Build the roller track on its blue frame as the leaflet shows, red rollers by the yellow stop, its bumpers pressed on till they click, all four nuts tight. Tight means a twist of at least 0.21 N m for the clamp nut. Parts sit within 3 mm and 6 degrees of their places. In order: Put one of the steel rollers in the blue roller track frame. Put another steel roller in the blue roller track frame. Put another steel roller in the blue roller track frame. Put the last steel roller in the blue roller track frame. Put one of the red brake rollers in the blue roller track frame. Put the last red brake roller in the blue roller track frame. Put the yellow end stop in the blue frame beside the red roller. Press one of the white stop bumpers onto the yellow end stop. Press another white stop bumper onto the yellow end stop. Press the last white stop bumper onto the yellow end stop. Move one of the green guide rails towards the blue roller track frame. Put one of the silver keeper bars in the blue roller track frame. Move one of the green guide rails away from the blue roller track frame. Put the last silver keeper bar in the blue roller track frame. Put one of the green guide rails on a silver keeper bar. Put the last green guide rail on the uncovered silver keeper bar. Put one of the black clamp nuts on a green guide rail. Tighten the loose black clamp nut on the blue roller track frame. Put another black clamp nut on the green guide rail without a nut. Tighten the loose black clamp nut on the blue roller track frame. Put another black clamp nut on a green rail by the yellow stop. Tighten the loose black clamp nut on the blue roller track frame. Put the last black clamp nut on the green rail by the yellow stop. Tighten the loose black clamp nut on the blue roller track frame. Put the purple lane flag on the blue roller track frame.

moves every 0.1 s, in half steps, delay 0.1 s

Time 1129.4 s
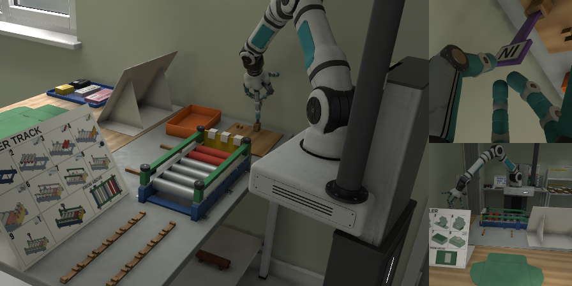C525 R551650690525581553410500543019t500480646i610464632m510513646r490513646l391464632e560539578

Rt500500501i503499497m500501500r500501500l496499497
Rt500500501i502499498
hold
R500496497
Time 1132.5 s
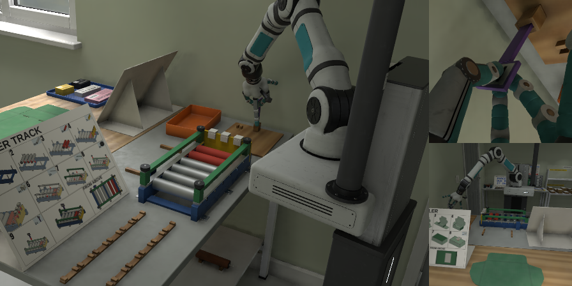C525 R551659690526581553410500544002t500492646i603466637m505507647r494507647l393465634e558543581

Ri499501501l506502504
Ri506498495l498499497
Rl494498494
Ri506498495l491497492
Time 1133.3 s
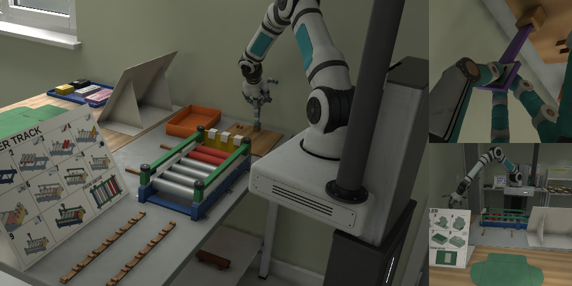C525 R551658690526581553410500544002t500492646i605466636m505507647r494507647l390464630e558543581

Ri506498495
hold
hold
R500484497
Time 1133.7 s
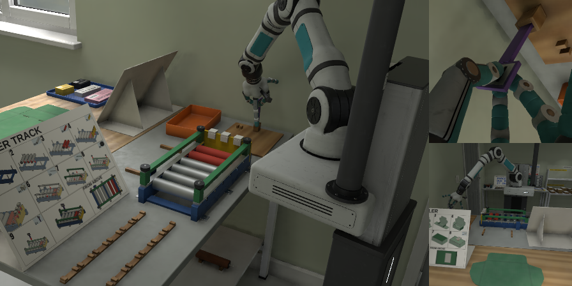C525 R551658690526581553410500544002t500492646i610464632m505507647r494507647l389464630e558543581

R500470497
R500456497
R500446497
R497436492
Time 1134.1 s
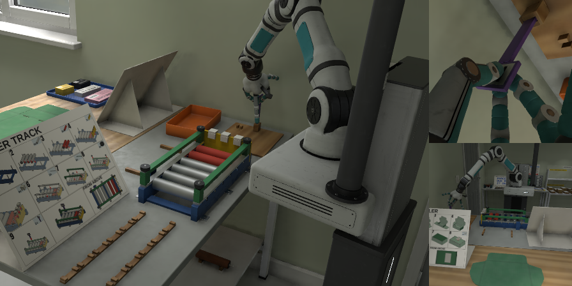C525 R551653690526581553410500544002t500492646i610464631m505507647r494507647l389464630e559540579

R490430485
R473426465499500498500
R455430443
R441442429498500497500
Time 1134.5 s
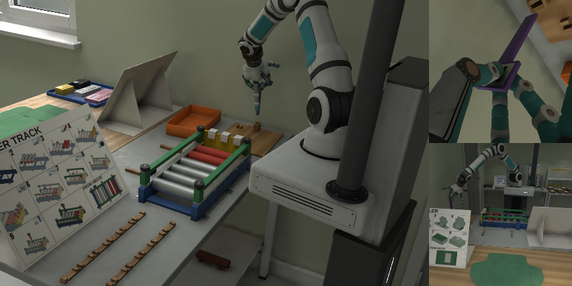C525 R548639686526581552410501543002t500492646i610464631m505507647r494507647l389464630e560533572

R435458421496500498500
R431472419496500498500
R432482416495500497500
R430488415495500497500
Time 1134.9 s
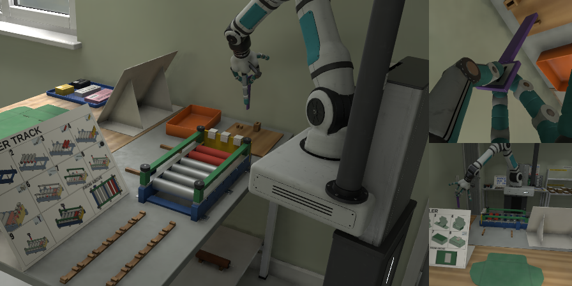C525 R535630670527582551410503543001t500492646i610464631m505507647r494507647l389464630e556525560

R429492413495500497500
R430496415495500497500
R430498415492498496500
R430498415492498496500
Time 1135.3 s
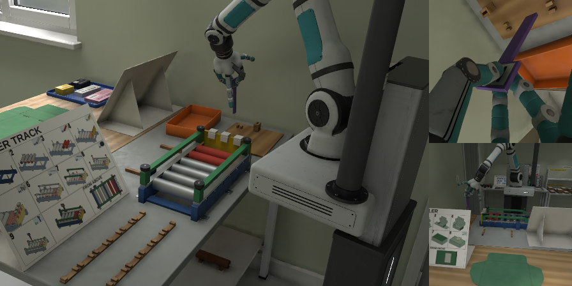C525 R522628654529582549410506543001t500492646i610464631m505507647r494507647l389464630e552522552

R432500416492500496500
R430500418491500495500
R430500418491500495500
R429498416493500495500
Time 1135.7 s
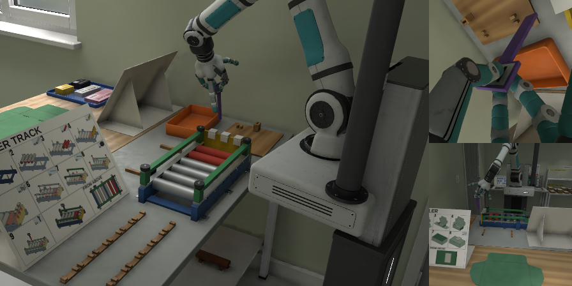C525 R505628633532584544410513541001t500492646i611464631m505507647r494507647l389464630e547521546

R432498416493498495500
R432500416492498496500
R430500418492500496500
R430498418493500498500
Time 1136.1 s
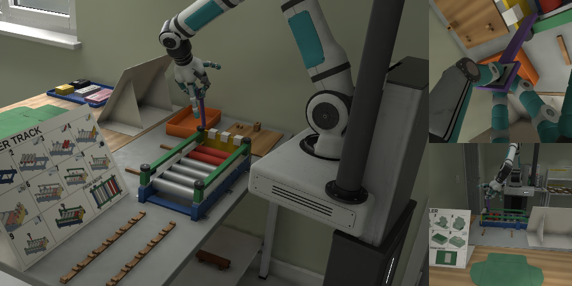C525 R490628615535584541410518540001t500492646i611464631m505507647r494507647l389464630e540522541

R432500416493500498500
R433498418495500497500
R433498418495500497500
R433500418496500498500
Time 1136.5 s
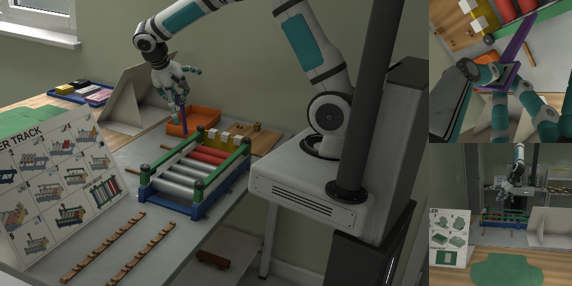C525 R475628596537585537411522539001t500492646i611464631m505507647r494507647l389464630e533525536

R433502418494498499500
R433508418
R437520423497500500500
R453544440
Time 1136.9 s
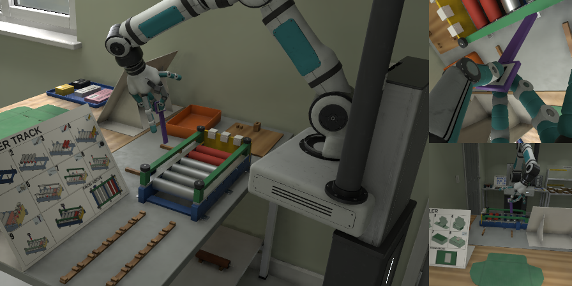C525 R462628580538585535411524538001t500492646i611464631m505507647r494507647l389464630e524530531

R470560462497500500500
R486552483
R498534497
R504516499
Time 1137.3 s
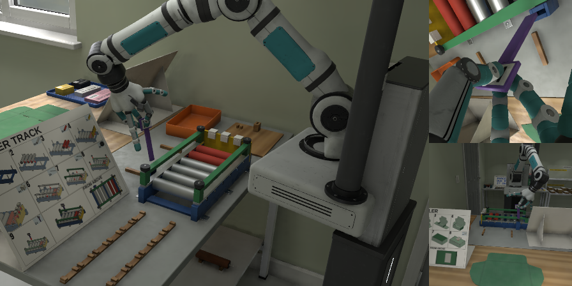C525 R452640569539585534411526537001t500492646i611464631m505507647r494507647l389464630e515537528

hold
R503498500
hold
hold
hold
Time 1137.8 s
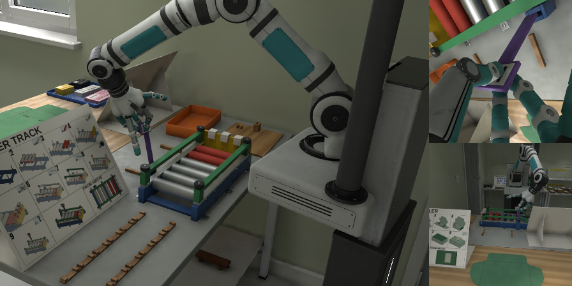C525 R452642568539586534411526537001t500492646i611464631m505507647r494507647l389464630e515538528

hold
R505498503
hold
hold
hold
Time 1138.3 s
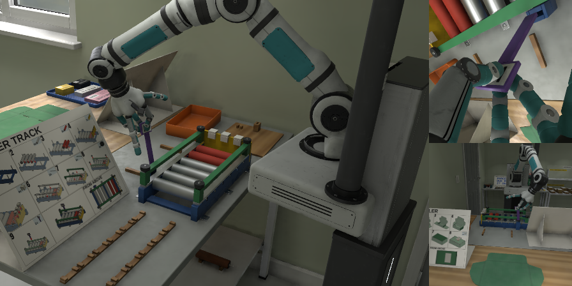C525 R452642569539586534411526537001t500492646i611464631m505507647r494507647l389464630e515538529

R503500500500498503500
R504502499
R506504501499498506500
R506508501498498507500
R506510501498498504500
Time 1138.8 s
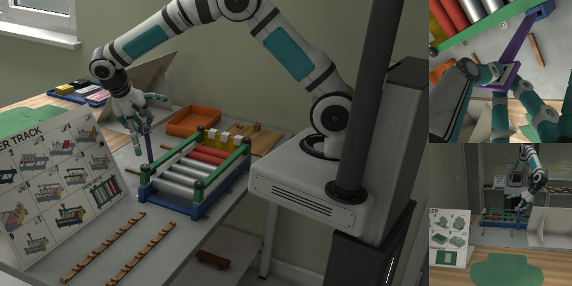C525 R452643569536587534410524536001t500492646i611464631m505507647r494507647l389464630e516537528

R503508500
R503504500
hold
hold
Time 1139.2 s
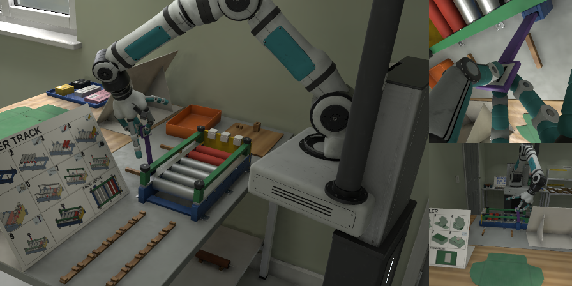C525 R453645569535587534409522535001t500492646i611464631m505507647r494507647l389464630e516537529

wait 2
R503500498
hold
R502502499
R503502500
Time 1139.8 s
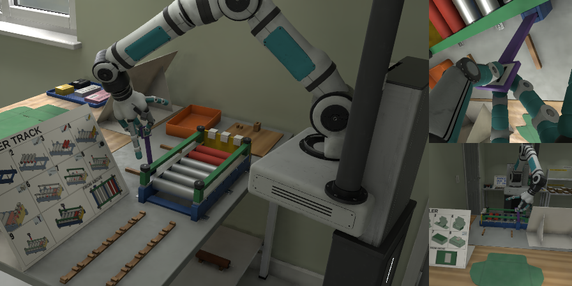C525 R453645569535587534409522535001t500492646i611464631m505507647r494507647l389464630e516537529

R503502500
R502500503
R501500504
R501500507
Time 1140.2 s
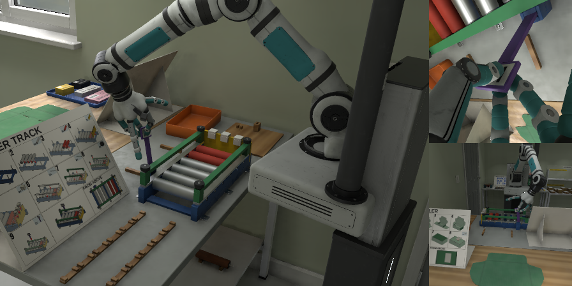C525 R452646569535587534409522535001t500492646i611464631m505507647r494507647l389464630e516537529

R501502504
R503502500
R506504498
R506506498
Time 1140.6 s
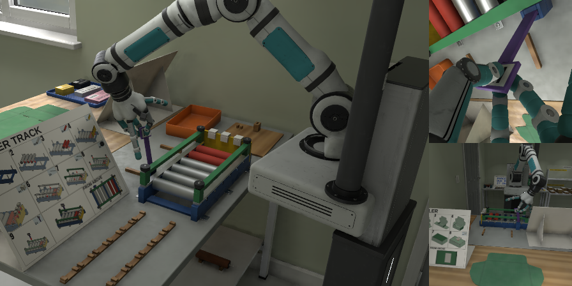C525 R452646569535587534409522535001t500492646i611464631m505507647r494507647l389464630e515538529

hold
hold
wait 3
R506502498
R506498498
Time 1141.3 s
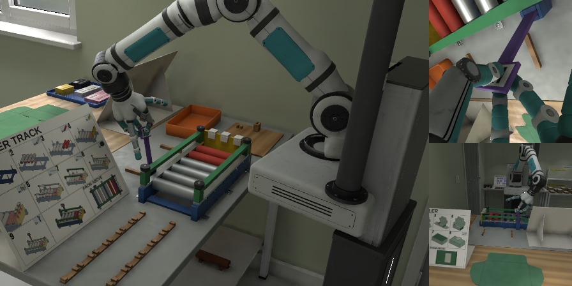C525 R452646569535587534409522535001t500492646i611464631m504507647r494507647l389464630e515538529

R506494498
R506492498
hold
hold
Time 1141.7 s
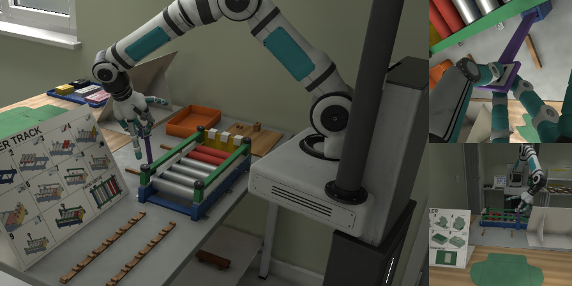C525 R453645569535587534409522535001t500492646i611464631m505507647r494507647l389464630e516537529

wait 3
R504496502500498503500
R504496502501496504500
hold
hold
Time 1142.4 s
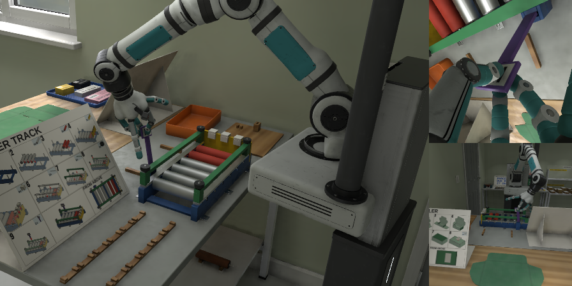C525 R453645569533588534408521534001t500492646i611464631m505507647r494507647l389464630e517536528

hold
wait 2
R503500500
R501502502
hold
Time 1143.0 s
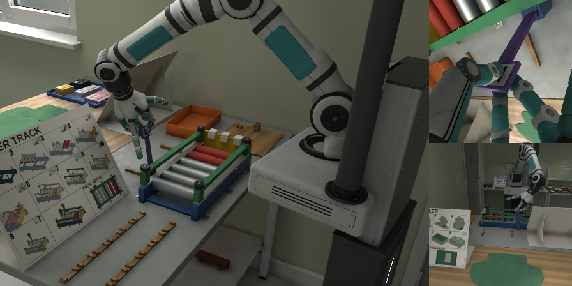C525 R453645569532588535408521534001t500492646i611464631m505507647r494507647l389464630e517536528

hold
R501498504
R501500507
hold
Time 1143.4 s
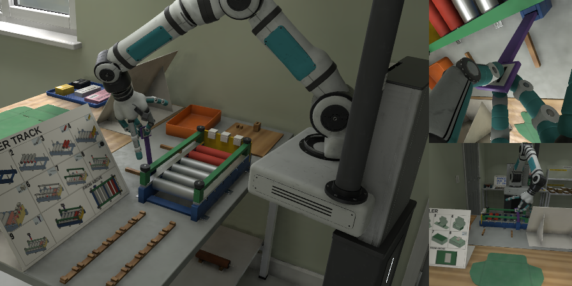C525 R452646569532588535408521534001t500492646i611464631m505507647r494507647l389464630e517536529

R503502500
R503502498
R503504498
R504502499
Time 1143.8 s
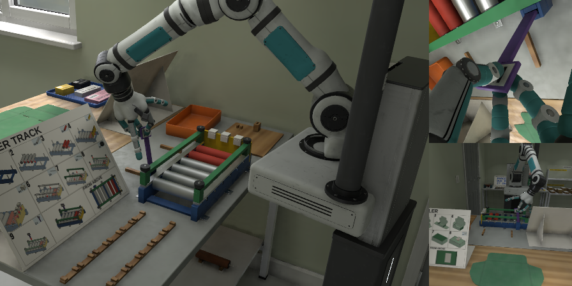C525 R452646570533588535408521534001t500492646i611464631m505507647r494507647l389464630e516536529

hold
hold
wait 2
R504498499502500503500
R508500494505500506500
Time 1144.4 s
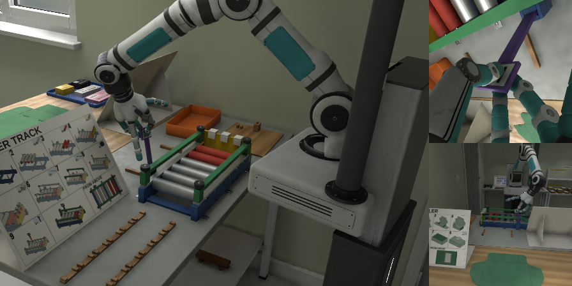C525 R452647569533588535408521534001t500492646i611464631m505507647r494507647l389464630e516537529

R513500487512500509500
R516502482516500510500
R518504478518500514500
R520506477520502515500
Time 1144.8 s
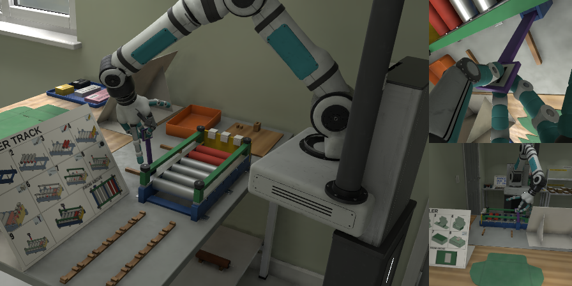C525 R454647568528587540407514535001t500492646i611464631m505507647r494507647l389464630e519533526

R518504478520502515500
R516502482516500513500
R511508489510500510500
R508514494
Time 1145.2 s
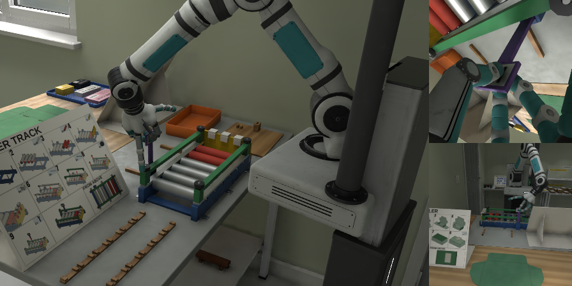C525 R457648563519583553407498536001t500492646i611464631m505507647r494507647l389464630e523529521

R504520499503500500500
R503518500
hold
R503500500
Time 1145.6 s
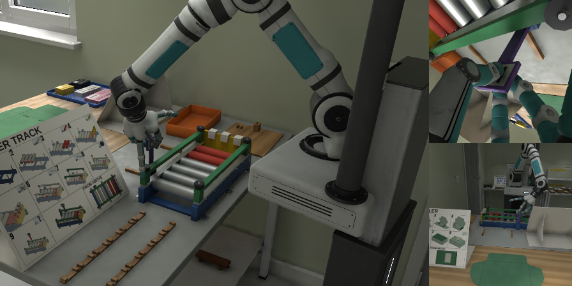C525 R458652562517582555407495536001t500492646i611464631m505507647r494507647l389464630e521531520

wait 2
Rt500516489i503499497m491487490r509487490
Rt500499500i501500500m500499500r500499500
Rm500501500r500501500
Ri499500501
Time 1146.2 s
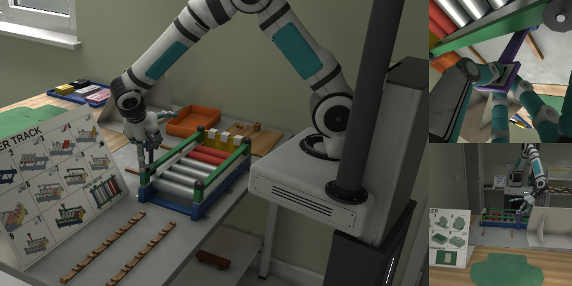C525 R458652562517582555407495536002t500492646i611464631m505508647r493508648l389464630e521531520

Rt500500499m500500499r500500499
R503496500m501500499r500500499
R503486500t500495499m503503499r498503499
R503470500t500490500i501500499m505506500r497506499l499500500
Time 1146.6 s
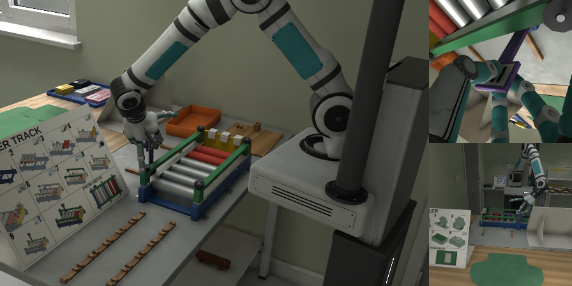C525 R458652562517582555407495536007t500489646i611464631m506510647r492509648l389464630e521531520

R504444499t500486500m506508500r495508499
R509426498t500488501i502500498m507510500r494510500
R530416486t500489501i503499497m508510500r493510500
R554420475t500490501m508510500r493510500l499500500
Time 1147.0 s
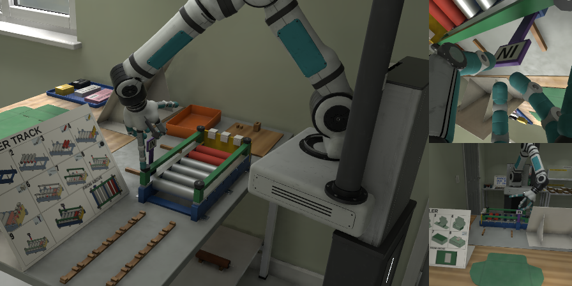C525 R458642562517582555407495536027t500476646i610464632m511517647r488516647l388463629e527526520

R580444462t500489500m508510500r493510500
R595472456t500489500i503499497m507510500r493510500
R598490456t500489500m507510500r493510500
R589496461t500489500m507510500r493510500
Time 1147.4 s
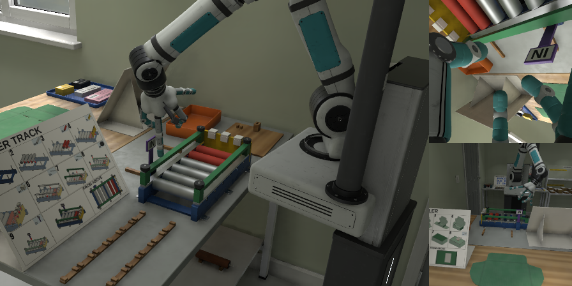C525 R471631556517582555407495536051t500465647i611464631m519527646r481526647l387463629e544516516

R563500470t500492500m506508500r494508500
R539500482
R519500492
hold
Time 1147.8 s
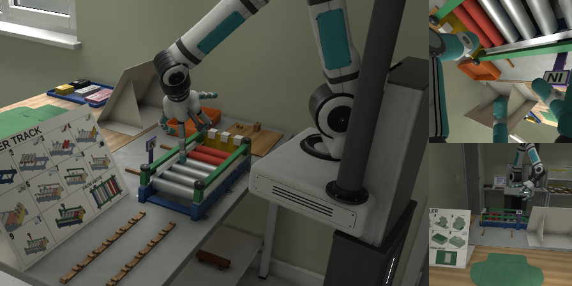C525 R488630548517582555407495536078t500453647i611464631m527538647r472538647l387463629e555512514

hold
hold
R503498500
hold
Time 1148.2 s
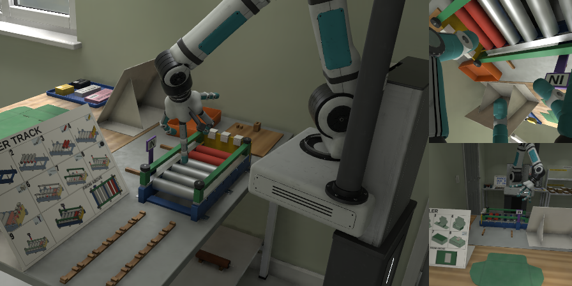C525 R488630548517582555407495536080t500452647i611464631m528539647r472539647l387463629e555512514

hold
hold
hold
hold
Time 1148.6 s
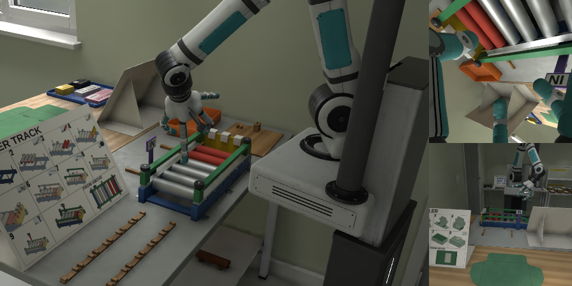C525 R488630548517582555407495536080t500452647i611464631m528539647r472539647l387463629e555512514

hold
hold
hold
hold
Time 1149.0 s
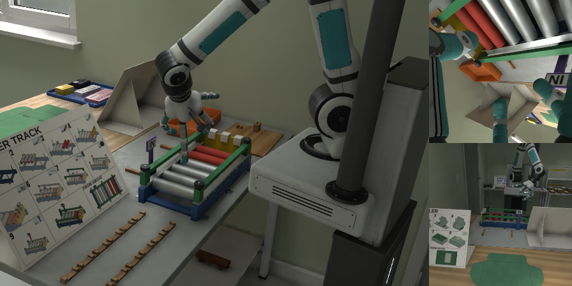C525 R488630548517582555407495536080t500452647i611464631m528539647r472539647l387463629e555512514

done
